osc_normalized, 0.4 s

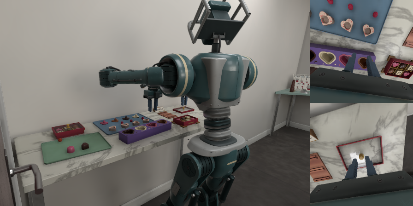R 567 -285 937, 0 0 -100, 14 -99 0, 24. L 371 121 996, 0 0 -100, 15 -99 0, 31. Base. Camera -606 690 1331, 83 -50 -25, -51 -86 3

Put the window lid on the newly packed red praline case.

[-0.002, -0.001, -0.040, 0.000, 0.000, 0.000, 0.56, 0.000, 0.000, 0.000, 0.000, 0.000, 0.000, 0.43, 0.000, 0.000, 0.000]
